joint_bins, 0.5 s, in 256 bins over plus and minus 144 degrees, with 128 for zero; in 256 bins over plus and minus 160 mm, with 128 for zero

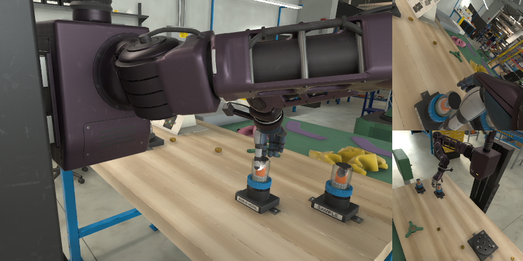R joints 112 58 -126 141 46 -57 77, 400 -130 123, 0 0 -100, 93 36 0, 81, tips 12 -8 104, 18 85 105, 3 87 105, -10 87 102, -23 85 87. Torso joints 687. Base. Camera -154 -488 380, 65 70 -29, 74 -67 4

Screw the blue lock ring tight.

133 136 130 125 145 143 85 255 128 128 128 128 128 128 128 128 128 128 128 128 128 128 128 129 128 128 128
